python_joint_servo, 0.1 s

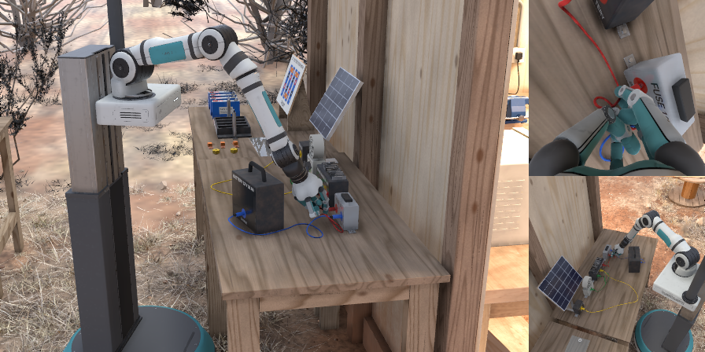R joints 18 68 83 74 27 -26, 720 -95 41, 44 32 -84, 54 -84 -4, 31, tips 0 32 91, 11 -7 150, 4 10 149, -16 22 108, 18 6 106. Torso joints 872. Base. Camera 886 -2178 897, -16 93 -33, 99 17 -1
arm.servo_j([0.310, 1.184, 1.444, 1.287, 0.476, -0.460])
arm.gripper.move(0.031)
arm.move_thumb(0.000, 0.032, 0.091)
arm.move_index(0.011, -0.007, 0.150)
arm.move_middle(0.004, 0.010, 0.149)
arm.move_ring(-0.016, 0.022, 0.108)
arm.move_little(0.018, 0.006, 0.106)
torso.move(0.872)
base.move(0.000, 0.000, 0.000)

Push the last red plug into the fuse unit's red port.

arm.servo_j([0.313, 1.189, 1.460, 1.450, 0.484, -0.610])
arm.gripper.move(0.015)
arm.move_thumb(0.000, 0.028, 0.101)
arm.move_index(0.006, 0.000, 0.148)
arm.move_middle(0.004, 0.002, 0.146)
arm.move_little(0.023, 0.008, 0.091)
